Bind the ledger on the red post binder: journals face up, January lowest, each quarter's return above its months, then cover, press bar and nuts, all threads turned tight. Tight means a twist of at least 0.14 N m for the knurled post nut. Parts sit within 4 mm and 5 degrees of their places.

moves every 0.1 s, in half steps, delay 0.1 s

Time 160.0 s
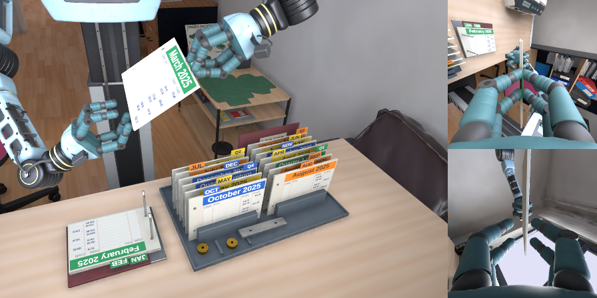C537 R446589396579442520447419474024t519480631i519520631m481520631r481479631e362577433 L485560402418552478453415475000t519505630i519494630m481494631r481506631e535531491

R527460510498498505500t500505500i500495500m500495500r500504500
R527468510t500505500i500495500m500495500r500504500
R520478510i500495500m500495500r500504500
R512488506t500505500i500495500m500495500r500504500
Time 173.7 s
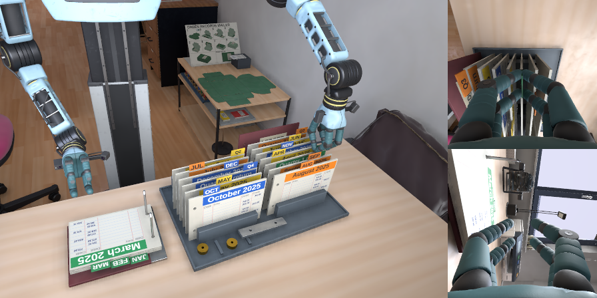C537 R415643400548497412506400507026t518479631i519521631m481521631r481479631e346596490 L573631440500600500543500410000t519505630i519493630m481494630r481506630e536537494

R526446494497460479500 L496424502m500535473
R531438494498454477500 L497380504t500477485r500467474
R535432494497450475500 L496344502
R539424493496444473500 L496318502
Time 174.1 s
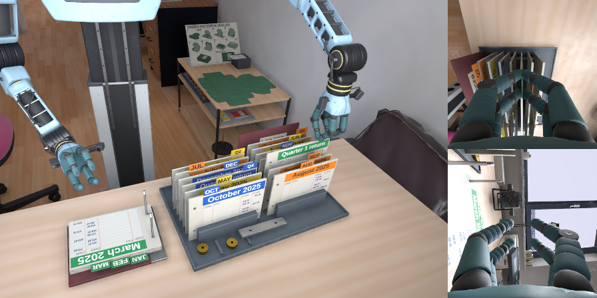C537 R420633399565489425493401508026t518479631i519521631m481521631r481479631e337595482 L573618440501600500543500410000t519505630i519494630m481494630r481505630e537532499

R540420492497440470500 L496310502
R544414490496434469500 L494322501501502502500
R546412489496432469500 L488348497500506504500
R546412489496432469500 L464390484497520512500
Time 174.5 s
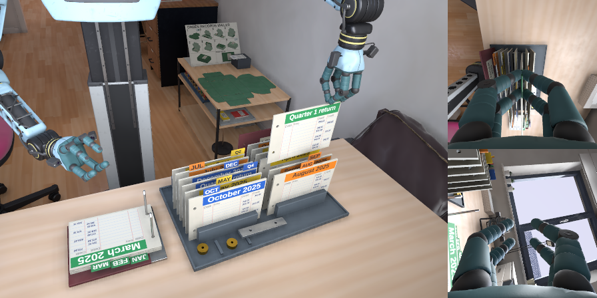C537 R428620398583476450474404504026t518479631i519521631m481521631r481479631e331591465 L573589440501600499542499409000t519505630i519494630m481494630r481505630e538526508

R546414489496434469500 L435428466493536523500
R544418490496438469500 L396462443485558534500
R542422491495442471500 L367480424478574542500e496490458
R539430493497448475500 L346488413469584548500e493492452
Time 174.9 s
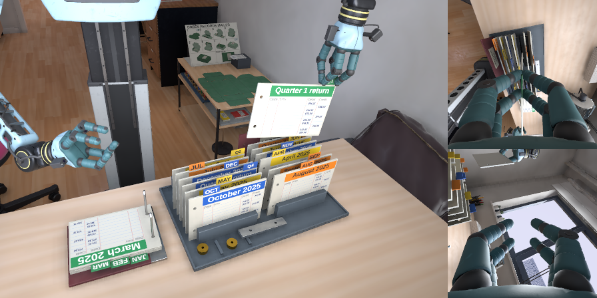C537 R436606397590459482457410493026t518479631i519521631m481521631r481479631e336586448 L561578433488599495522498402000t519505630i519494630m481494630r481505630e538524507

R535436494496452478500 L335486408461588549500e491494444
R531444496498458481500 L331476405452588549500
R527450496497464484500 L329466406444586546500
R523458498498470486500 L329456406437582545500
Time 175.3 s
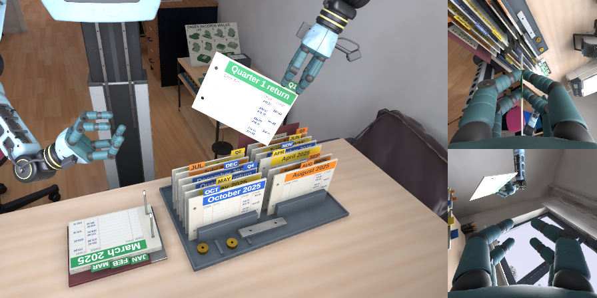C537 R442596396585448506450415482026t518479631i519521631m481521631r481479631e349581438 L535575417459590489476477406000t519505630i519494630m481494630r481505630e537523499

R517464499498476487500 L329448406430578544500
R513472500499482489500 L331446405425572542500
R509480500499488494500 L337448409424564540500e475524432
R504486503500492496500 L359456423430552535500e475522437
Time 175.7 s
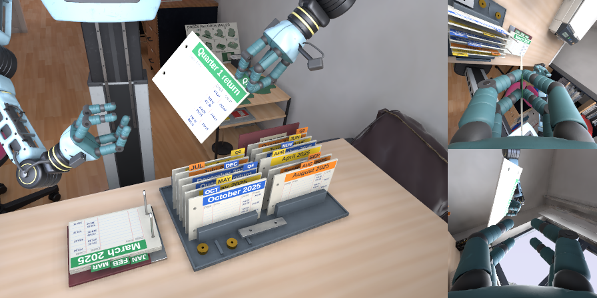C537 R445590395580443518447419476026t518479631i519521631m481521631r481479631e360578435 L507567402433572482450438439000t519505630i519494630m481494630r481505630e534525489

R501492502 L387466439443538529500
L424478461460524519500
L457490480
hold
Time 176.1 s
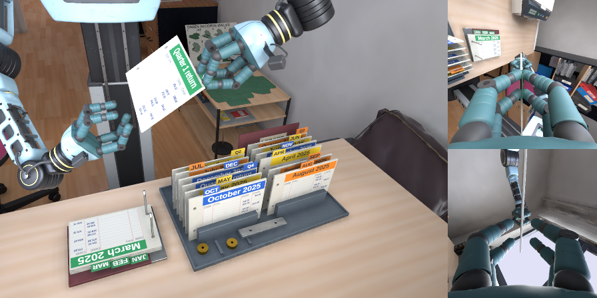C537 R445589395579441520447419474026t518479631i519521631m481521631r481479631e363577434 L490562392420556479451418472000t519505630i519494630m481494630r481505630e531528481

hold
L496498500499500503500
hold
hold
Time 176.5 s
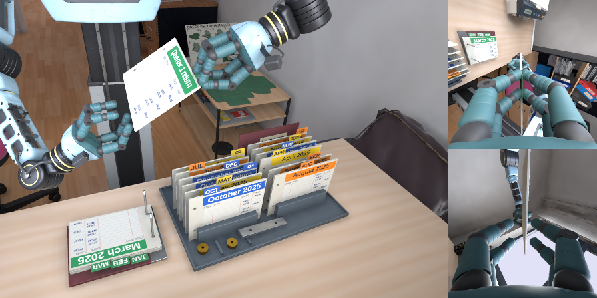C537 R446589395579442520447419474026t518479631i519521631m481521631r481479631e364577434 L489561391418554478452416474000t519505630i519494630m481494630r481505630e530528480

hold
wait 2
R495496504 L498498505
Lt500478486i500535473m500535472
hold
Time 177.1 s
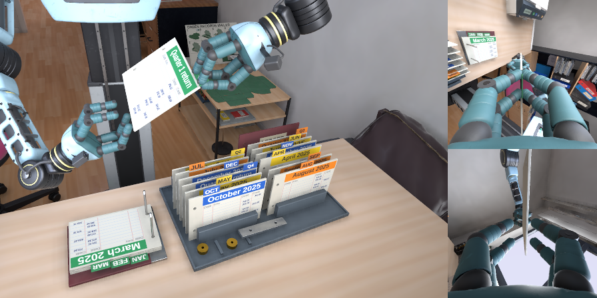C537 R446589395579442520447419474026t518479631i519521631m481521631r481479631e363577434 L489561391418554478452416474000t519505630i519494630m481494630r481505630e530529480

hold
hold
R497498504 L496498502
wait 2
R501486502499498503500t500504500i500496500m500496500r500504500
R507476501498496505500
R520466504496496506500i500496500m500496500
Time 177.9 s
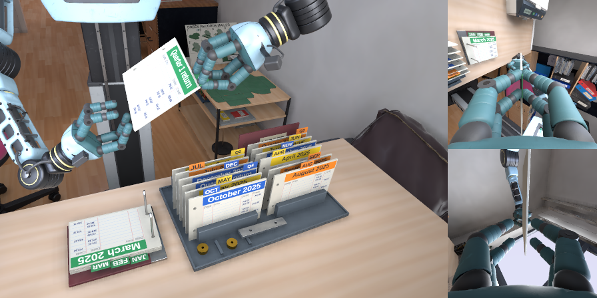C537 R446589395579442520447419474024t518480631i519521631m481520631r481480631e362578434 L489562391418554478452416474000t519505630i519494630m481494630r481505630e530529480

R530462508498496505500t500504500i500496500m500496500r500504500
R528468509t500504500i500496500m500496500r500504500
R521478508i500496500m500496500
Rt500504500i500496500m500496500r500504500
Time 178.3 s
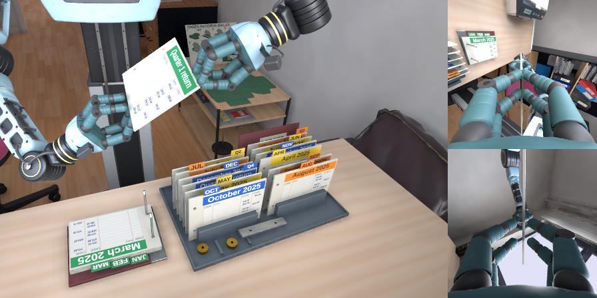C537 R450584396580444523450417474014t518485631i519516631m481515631r481485631e360576432 L489561391418554478452416474000t519505630i519494630m481494630r481505630e530529480

Rt500504500i500496500m500496500r500504500
R499496503i500496500m500496500r500504500
Rt500504500i500496500m500496500r500504500
Rt500504500i500496500m500496500r500504500
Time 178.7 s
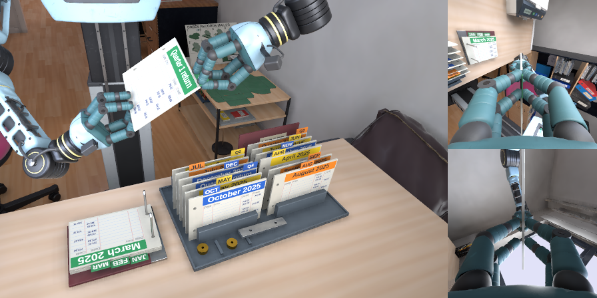C537 R452583396580445523450417474005t518489631i519511631m481511631r481489631e360576432 L489561391418554478452416474000t519505630i519494630m481494630r481505630e530529480

Ri500496500m500496500r500504500
Rt500499500i500501500m500501500r500502500
Rt500509496i500486493m500486493r500513494
Rt500518489i500472482m500472482r500527483
Rt500525484i500464472m500463472r500535473
Rt500523485i500465474m500465474r500534474
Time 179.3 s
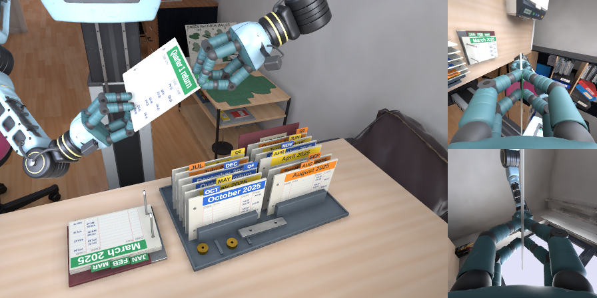C537 R452582396580445523450417474000t518493630i519507630m481507630r481493630e360576432 L489562391418554478452416474000t519505630i519494630m481494630r481505630e530529480

hold
Rt500522486r500533475 Lt500488495i500520489m500520489r500481489
Lt500499500i500499500m500501500r500501500
L502496504t500502500i500498500m500498500r500502500
L504494505t500504500i500496500m500496500r500504500
L518484509t500508500i500493500m500493500r500508500
L540468514t500509500i500492500m500492499r500508500
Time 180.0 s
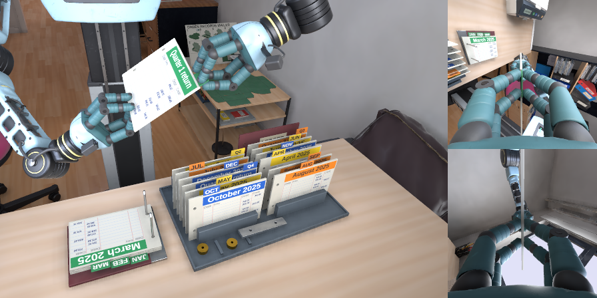C537 R452583396580445523450417474000t518494629i519507630m481507630r481493630e360576432 L490561391418553478452416474002t519509631i519490631m481490631r481509631e530529480

R495496503500502500500 L547454515509494496500t500506500i500494500m500494500
R495496503500504500500 L538446515522486490500i500498500m500497500
R486500502500514504500 L509446509542474480500
R472506502501530511500 L475452503561458469500
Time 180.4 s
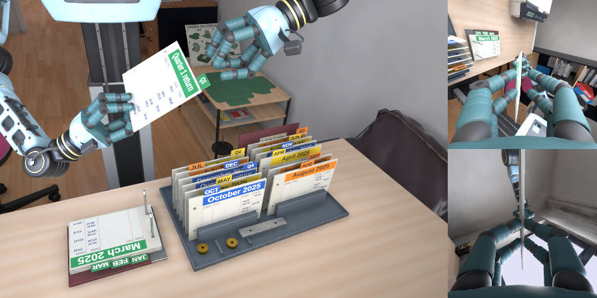C537 R452582396581445522450417475000t518494629i519507630m481507630r481494630e359576432 L497554393421557479451420466015t519516631i519484631m481484631r481516631e531526482

R453522503500550520500 L438476496574444460500
R436544506499570527500 L405508492577430452500e461430454
R426574506498584534500 L386548488574420450500e446432442
R422604508498590538500 L377584488567414446500
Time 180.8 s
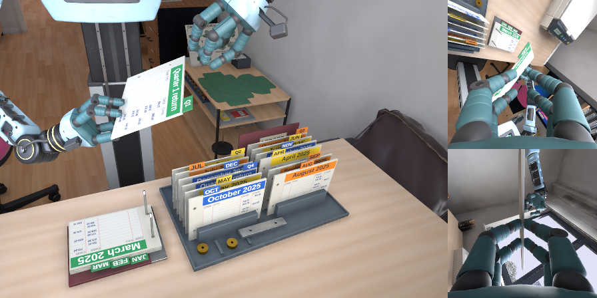C537 R445587396589454496454412489000t518494629i519507630m481507630r481494630e343580438 L487552392442580485454453424015t519516631i519484631m481484631r481516631e528516478

R424634507499594540500 L375620488558408446500
R426660506499594540500e499566662 L375652488550404443500
R426670506501596539500e543562670 L373686489541404441500
R425666505502598541500e581552667 L372714487530406442500
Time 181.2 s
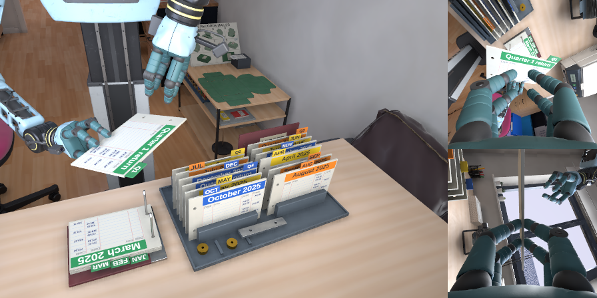C537 R433609395583473450474404509000t518494629i519507630m481507630r481494630e331590460 L468573390476597495493493401015t519516631i519484631m481484631r481516631e515508464

R427646506503594539500e604538650 L375726488519420447500
R435622508503586534500e613522617 L383720491510440460500e329630419
R451590510504568527500e599510579 L403686495503460474500e362638452
R469558510502546519500e573504547 L429634500e408618479
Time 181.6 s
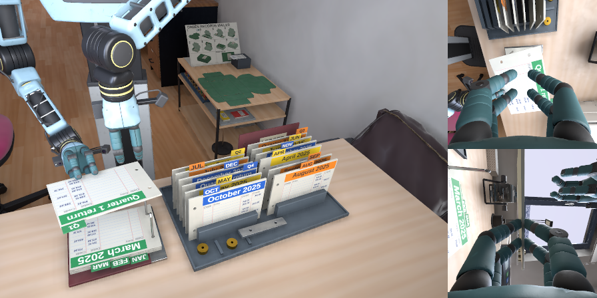C537 R421632394553487416501401516000t518494629i519507630m481507630r481494630e345597484 L449609387505600504534502406015t519516631i519484631m481484631r481516631e486519446

R486532509502526510500e547500524 L457582503e449580495
Re525500510 L478542504
R500504504501506502500
hold
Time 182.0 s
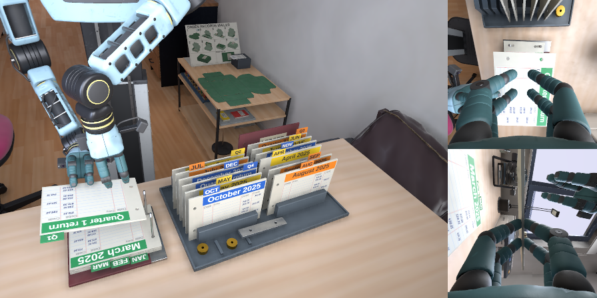C537 R418638395540491409509401514000t518494629i519507630m481507630r481494630e354597490 L442623387508600504540500408015t519516631i519484631m481484631r481516631e474534443

Rt500521487m500465473
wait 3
L502498504
R504498500 L504498503
L505498502
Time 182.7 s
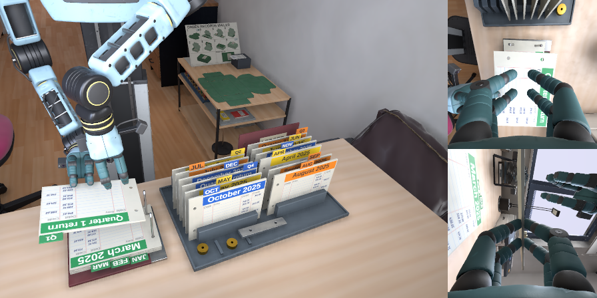C537 R418638395539491408510401514000t518494629i519507630m481507630r481494630e354597491 L442623387508600504540500408015t519516631i519484631m481484631r481516631e474535443

hold
hold
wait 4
R506500504
R515502508
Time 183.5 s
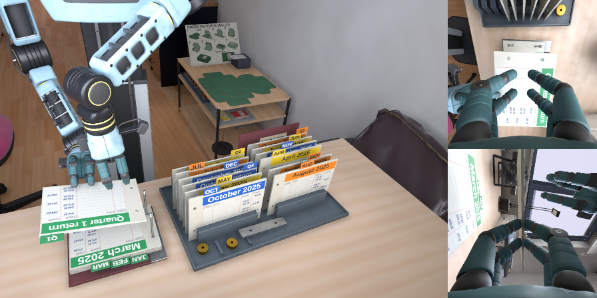C537 R418638395539491408510401514000t518494629i519507630m481507630r481494630e355597490 L442623387508600504540500408015t519516631i519484631m481484631r481516631e475535444

R527506514499498498500
R535510519
R532510516
R524510513
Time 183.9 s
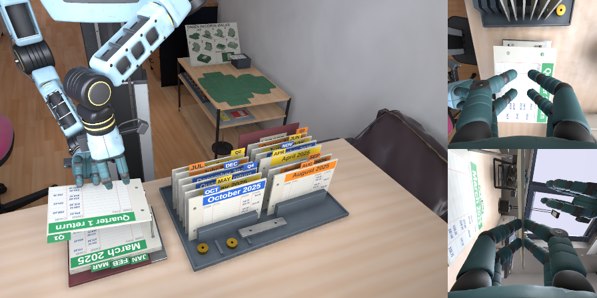C537 R421639396540491409509401514000t518494629i519507630m481507630r481494630e357597490 L442623387508600504540500408015t519516631i519484631m481484631r481516631e475535444

R512516507
R507520506
R502524504
R501522502
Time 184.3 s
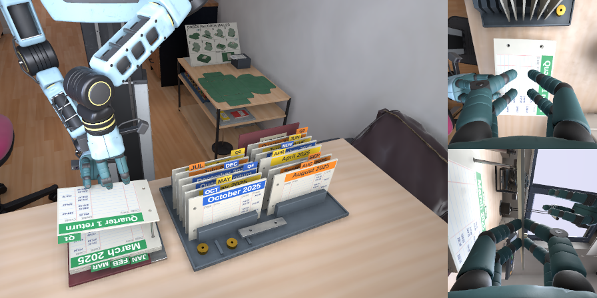C537 R424642398540491409509401514000t518494629i519507630m481507630r481494630e360597488 L442623387508600504540500408015t519516631i519484631m481484631r481516631e475535444

R499516503
R500508500
R499504503
hold
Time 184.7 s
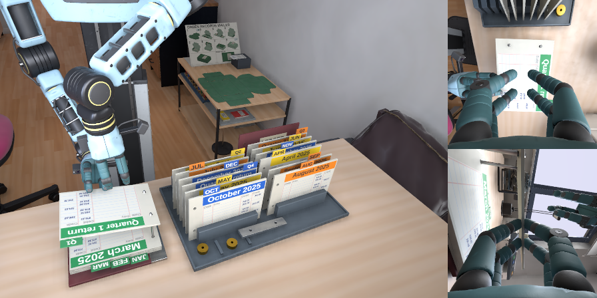C537 R425645398540491409509401514000t518494629i519507630m481507630r481494630e362597486 L442623387508600504540500408015t519516631i519484631m481484631r481516631e475535444

Rt500521488r500533474
hold
hold
R501502502502500499500 L502472504
R501506502 L505450506
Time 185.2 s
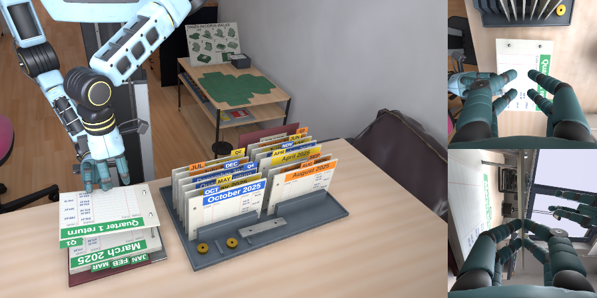C537 R424645398540491409509401514000t518494629i519507630m481507630r481494630e362597486 L442623387508600504540500408015t519516631i519484631m481484631r481516631e475535444

R501516502503500501500 L527444514
R501524502505500502500 L555456527
R501532502506500504500 L596474543499500503500
R503536501508502503500 L631488562499498503500
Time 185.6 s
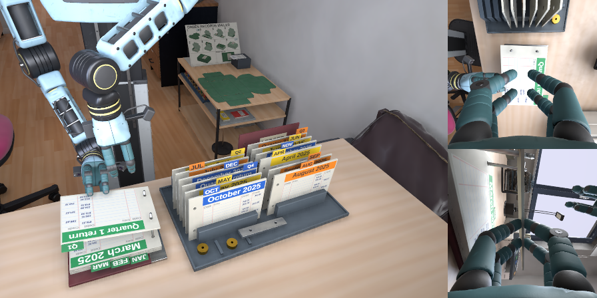C537 R424648398540493409510401512000t518494629i519507630m481507630r481494630e363597484 L447615389508600503540500408015t519516631i519484631m481484631r481516631e481528444

R504538503509502505500 L657494574499498503500e649468562
R504536503508502503500 L669498581500498504500e653484580
R502530504508500503500 L675498585500498504500e654504602
R502522504505500502500 L677500584500498504500e641510615
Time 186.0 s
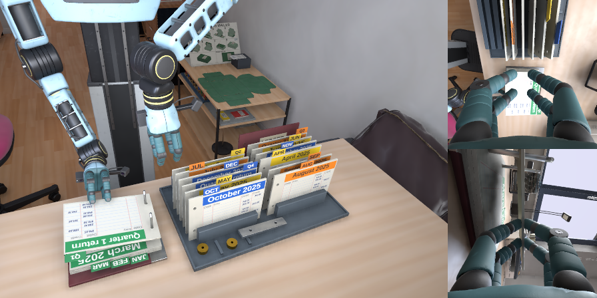C537 R425655398539498408511401507000t518494629i519507630m481507630r481494630e366597481 L472614400506600502541499409015t519516631i519484631m481484631r481516631e504522453

R502514504 L679500583499498503500e627522628
R501506502 L680500585499500503500e606520631
R501502502e502500495 L680500585499500503500e589526637
Re497502499 L680502585499498503500e570524633
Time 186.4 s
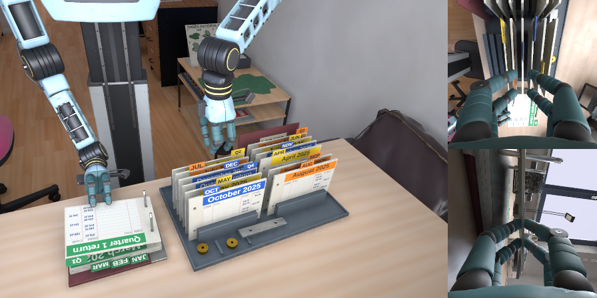C537 R425657398539500408512401505000t518494629i519507630m481507630r481494630e368596479 L501614413503600501541499409015t519516631i519484631m481484631r481516631e526524473

L674508583499498503500
L666514581
L641528568501498502500
L609538552
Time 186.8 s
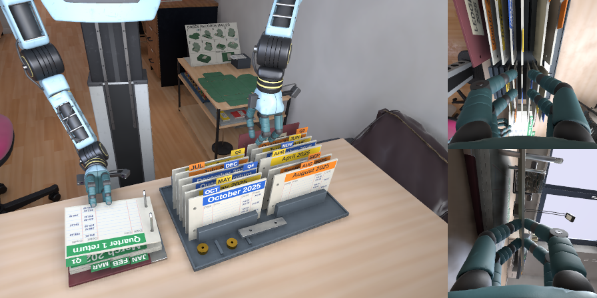C537 R425657398539500408512401505000t518494629i519507630m481507630r481494630e368596479 L529616426500600500542500409015t519516631i519484631m481484631r481516631e536528494

L566540533
L533536518
L511522508499500498500
L502512504
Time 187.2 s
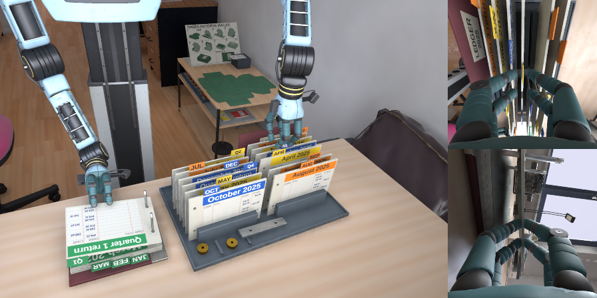C537 R425657398539500408512401505000t518494629i519507630m481507630r481494630e368596478 L541622432500600500543500410015t519516631i519484631m481484631r481516631e537530499

hold
L499500503
Rt500520489i500465473m500464472r500533475
hold
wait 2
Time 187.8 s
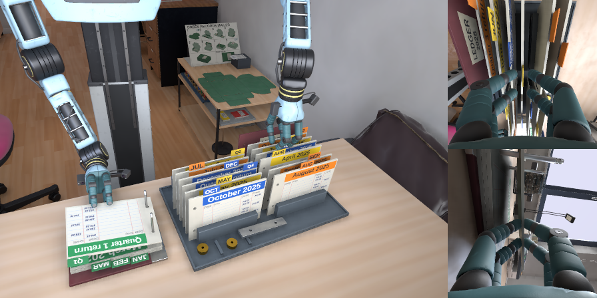C537 R425657398539500408513401505000t518494630i519507630m481507630r481494630e368597479 L541623432500600500543500410015t519516631i519484631m481484631r481516631e537531499

hold
R494498501 L494496501
hold
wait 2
L496498502
